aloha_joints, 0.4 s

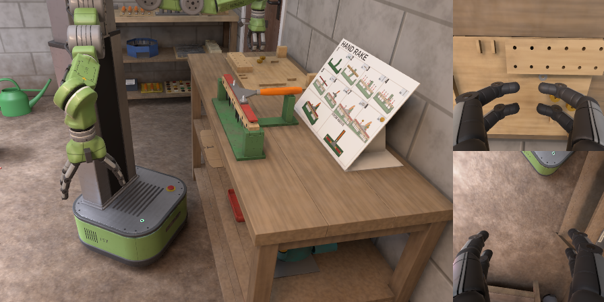R joints 55 -23 76 35 146 108 42, 308 -520 786, 0 0 -100, 67 74 0, 126, tips 18 -74 147, 18 74 147, -18 74 147, -18 -74 147. L joints 42 -12 82 33 47 -129 -51, 412 489 897, 0 -1 -100, -56 83 -1, 26, tips 18 22 131, 18 -21 130, -18 -22 130, -18 21 130. Torso joints 722. Base. Camera 916 -1105 1399, -31 79 -54, 92 39 4
[0.728, -0.208, 1.423, 0.571, 0.815, -2.243, -0.896, 0.21, 0.018, 0.022, 0.131, 0.018, -0.021, 0.130, -0.018, -0.022, 0.130, -0.018, 0.021, 0.130, 0.960, -0.401, 1.333, 0.614, 2.544, 1.879, 0.742, 1.00, 0.018, -0.074, 0.147, 0.018, 0.074, 0.147, -0.018, 0.074, 0.147, -0.018, -0.074, 0.147, 0.722, 0.000, 0.000, 0.000]

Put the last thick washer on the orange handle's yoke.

[0.805, -0.091, 1.240, 0.551, 0.716, -2.097, -0.978, 0.21, 0.018, 0.021, 0.131, 0.018, -0.022, 0.131, -0.018, -0.022, 0.130, -0.018, 0.021, 0.130, 0.960, -0.400, 1.333, 0.614, 2.544, 1.878, 0.742, 1.00, 0.018, -0.074, 0.147, 0.018, 0.074, 0.147, -0.018, 0.074, 0.147, -0.018, -0.074, 0.147, 0.722, 0.000, 0.000, 0.000]
